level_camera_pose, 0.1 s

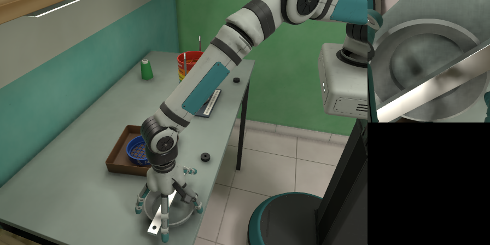R -79 634 454, 0 100 0, -94 0 34, 158, tips 0 -90 146, 113 -36 129, 53 73 147, -53 73 147, -113 -37 129. Camera 671, -4 61 79, 100 6 0
R480658364500600500406500534158t500500500i500500500m500500500r500500500l500500500

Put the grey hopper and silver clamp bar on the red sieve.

R480660364500600500406500535158t500499501
